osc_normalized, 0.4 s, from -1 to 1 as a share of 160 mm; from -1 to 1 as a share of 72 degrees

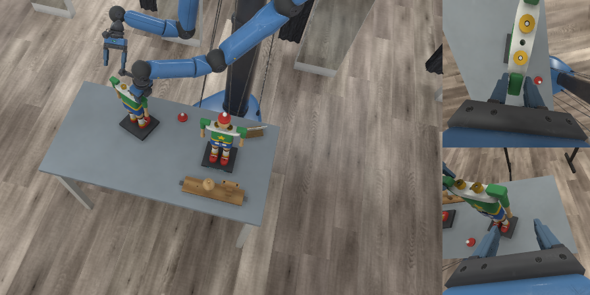R 422 -436 304, 68 24 -69, 33 -94 0, 72. L 522 -216 322, -3 -19 -98, -99 13 0, 34. Base. Camera 1176 460 1637, -42 -17 -89, -47 88 5

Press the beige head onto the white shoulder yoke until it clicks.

[0.000, 0.000, 0.000, 0.000, 0.000, 0.000, -0.54, 0.003, 0.011, 0.077, 0.000, 0.000, 0.000, 0.28, 0.000, 0.000, 0.000]
